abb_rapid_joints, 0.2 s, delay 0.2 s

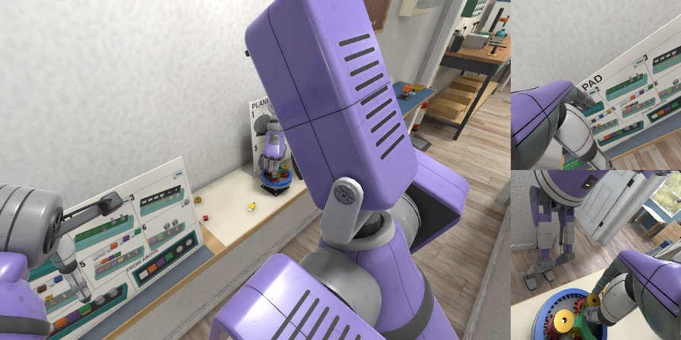R joints 131 63 -113 83 134 -89 -103, 445 -312 980, 0 0 -100, -47 88 0, 10, tips 15 29 125, 15 65 126, 6 43 74, -10 40 65. L joints 38 102 23 129 96 -81 43, 391 308 1173, 0 0 -100, -100 0 0, 96, tips 15 12 123, 21 -106 124, 4 -106 125, -13 -107 122. Torso joints 423. Base. Camera 33 302 1544, 50 -62 -61, -76 -65 3
T_ROB_R: MoveAbsJ [131.4,63.2,-113.3,83.5,134.2,-88.6,-103.4], vmax, fine, tool0;
T_ROB_R: g_MoveTo 10.1;
T_ROB_R: Set_thumb [14.9,28.9,124.6];
T_ROB_R: Set_index [15.2,64.6,125.6];
T_ROB_R: Set_middle [5.8,43.5,73.7];
T_ROB_R: Set_ring [-9.9,40.4,65.1];
T_ROB_L: MoveAbsJ [37.8,101.8,23.1,128.5,96.3,-80.9,42.9], vmax, fine, tool0;
T_ROB_L: g_MoveTo 96.0;
T_ROB_L: Set_thumb [15.0,12.0,123.1];
T_ROB_L: Set_index [21.1,-105.6,124.2];
T_ROB_L: Set_middle [4.0,-106.2,125.3];
T_ROB_L: Set_ring [-12.6,-106.9,121.5];
Set_torso [423.2];
Set_base [0.0,0.0,0.0];

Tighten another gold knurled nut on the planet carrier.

T_ROB_R: MoveAbsJ [132.6,72.7,-112.2,92.8,131.3,-74.2,-80.7], vmax, fine, tool0;
T_ROB_R: g_MoveTo 0.0;
T_ROB_R: Set_thumb [16.0,43.4,120.7];
T_ROB_R: Set_index [17.3,48.1,120.7];
T_ROB_R: Set_middle [5.9,43.5,69.0];
T_ROB_R: Set_ring [-9.9,40.4,60.4];
T_ROB_L: MoveAbsJ [37.8,101.8,23.1,128.6,96.3,-80.9,43.0], vmax, fine, tool0;
